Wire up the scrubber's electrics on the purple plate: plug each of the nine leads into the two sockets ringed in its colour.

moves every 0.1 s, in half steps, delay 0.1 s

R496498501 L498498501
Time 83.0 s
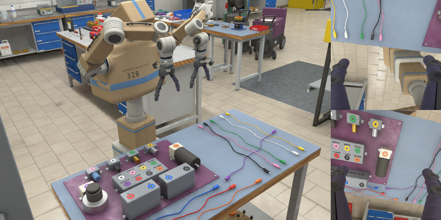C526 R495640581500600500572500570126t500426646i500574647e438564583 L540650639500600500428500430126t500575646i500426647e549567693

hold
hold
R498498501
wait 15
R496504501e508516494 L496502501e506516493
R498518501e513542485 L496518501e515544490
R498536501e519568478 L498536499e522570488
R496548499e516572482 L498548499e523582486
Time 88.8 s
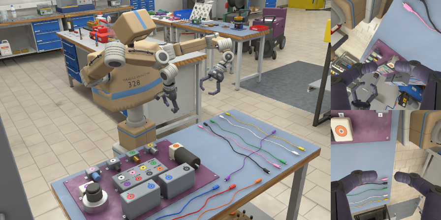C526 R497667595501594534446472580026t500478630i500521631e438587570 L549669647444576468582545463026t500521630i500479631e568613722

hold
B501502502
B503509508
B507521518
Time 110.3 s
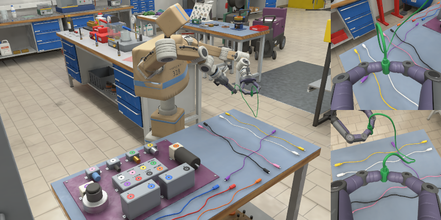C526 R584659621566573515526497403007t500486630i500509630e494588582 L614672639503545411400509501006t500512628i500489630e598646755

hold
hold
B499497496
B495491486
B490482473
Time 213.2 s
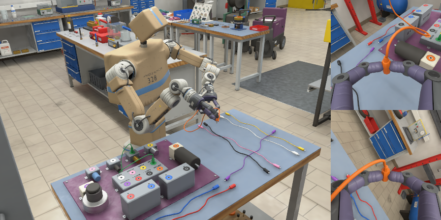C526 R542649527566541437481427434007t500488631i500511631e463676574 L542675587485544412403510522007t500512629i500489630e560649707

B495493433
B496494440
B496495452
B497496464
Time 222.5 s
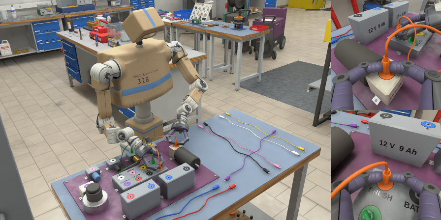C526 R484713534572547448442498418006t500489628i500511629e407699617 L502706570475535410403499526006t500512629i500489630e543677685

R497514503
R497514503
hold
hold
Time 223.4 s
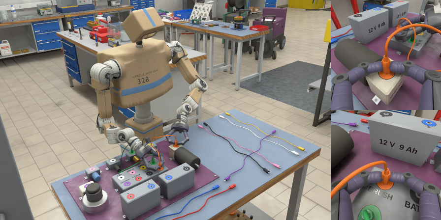C526 R484714534572547448442498418008t500487628i500511629e407699618 L502706571475535410403499526008t500513629i500488630e543677685

R494494507500498500500t500489503i500512503 L504482514505502497500t500510500i500490500
R489480509t500495501i500506501 L507462527508502494500t500508500i500491500
R483474514499496502500t500499500i500501500 L510448538512504493500t500504501i500495501
R481472515t500502500 L512442543514504494500
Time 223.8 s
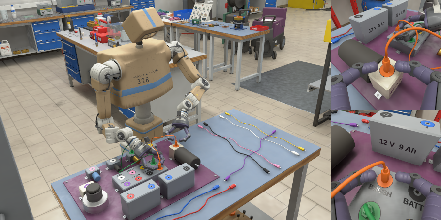C526 R482712535572547449443498418029t500477630i500522631e406699618 L503702574475540412404500527026t500522629i500479630e546675687

R482470513499494502500t500502500 L514438546515504492500e546454499
R482470513 L514438546515506492500t500499500e540454493
R482470513501494502500 L514438544515506492500e524466490
R482472513 L514440544515506492500e508478486
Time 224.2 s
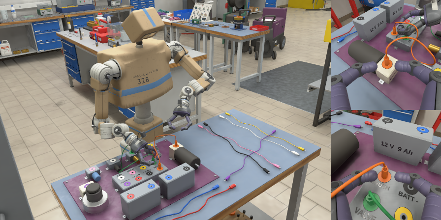C526 R478707538573548451446497416026t500479630i500521631e401698615 L506690583475550417405502531026t500522630i500479631e555668687

R482470513501496502500 L514442544512510489500e503482484
R481470515501494502500 L513458539499528477500e508488500
R481470515 L509476534486546463500e520490516
R482470513499494502500 L504492530478556454500e529486523
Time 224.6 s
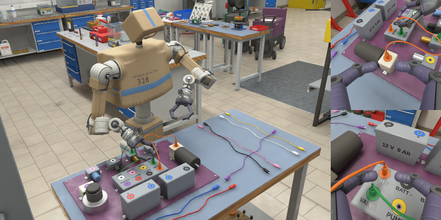C526 R474701540574550454449497414026t500479630i500521631e396696609 L508681591471555422411513543026t500521630i500479631e557665686

R482470513e460480465 L502498530479556452500e527482521
R480470513502494501500e447472461 L500504529479556450500e524480517
R479470515502494501500e441464460 L500506529479556450500e523478515
R481470515t500499500e443462460 L499512531479556452500e521478513
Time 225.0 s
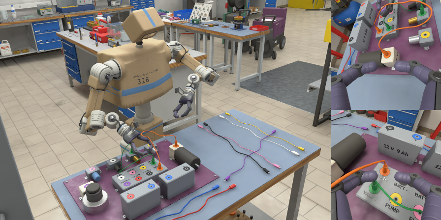C526 R470696542575550457451497413026t500479630i500521631e387692603 L508682597460556427444548568026t500521630i500479631e562662691

R483470516499496502500e454464466 L501512534477558451500
R484474512500494500500e465470477 L502514536479558452500
R486476511499490498500e469474485 L499514537478558454500
R492480506497486495500e474480490 L499516539477558456500
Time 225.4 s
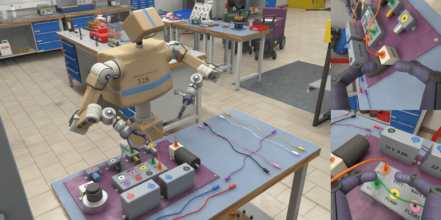C526 R467691545576551459454497411027t500478630i500521631e377685597 L508685603452561436494570571026t500521630i500479631e566657693

R499482502495484494500e482484491 L498516541477560458500
R510484495495484496500e497486482 L501516546477564458500
R518488489494484498500e508490473 L501516546478564462500
R523488484496484499500 L500516548477566464500
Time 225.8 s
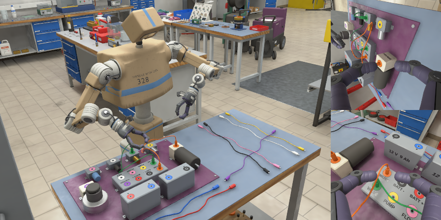C526 R468688544581548466464495407027t500478630i500521631e373681595 L508689612446567448543575551026t500521630i500479631e569653695

R523486486496486501500 L499518548479564467500e512470501
R519480491496486501500 L499514546477562470500
R515478498496486501500 L502512542478558475500
R512482501496490501500 L501508532482544482500
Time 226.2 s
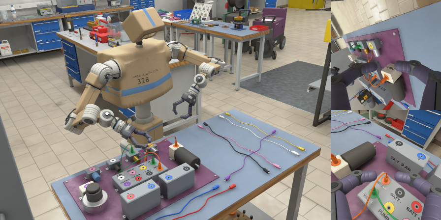C526 R472685541584547474474492404027t500478630i500521631e375679588 L508693621442572462574566513026t500521630i500479631e572647696

R508488502496494501500 L501504519489526488500
L499502510495512494500
hold
hold
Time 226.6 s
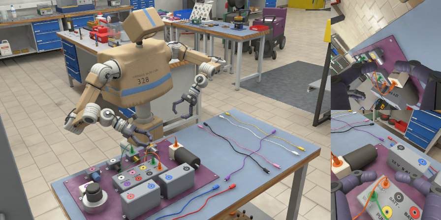C526 R474684541585547476478490403027t500478630i500521631e376677584 L508694624441574467579561496026t500521630i500479631e572646696

hold
B501503495
B504512483
B508524466
B512536450
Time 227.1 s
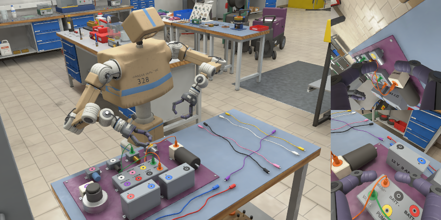C526 R472684542585547474476490403027t500478630i500521631e376677587 L508694624441574468579561494026t500521630i500479631e574646695

L505498506 B516545438
B518550430
B519551429
B517547435
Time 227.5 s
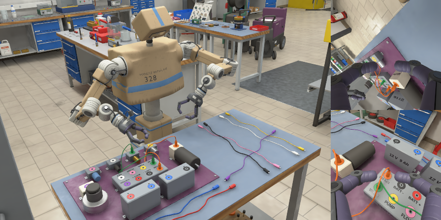C526 R467683548579547461461490409027t500478630i500521631e379677608 L516694624436574478577561481026t500521630i500479631e592646683

B514539445
B510529459
B506517477
hold
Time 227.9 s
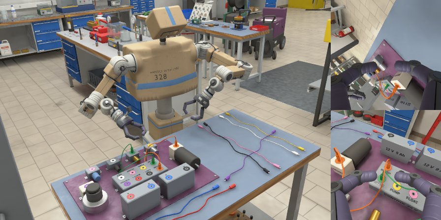C526 R462683555572547449447490416027t500478630i500521631e384677629 L522694622433574489573561469026t500521630i500479631e606646667

R496498501
hold
hold
hold
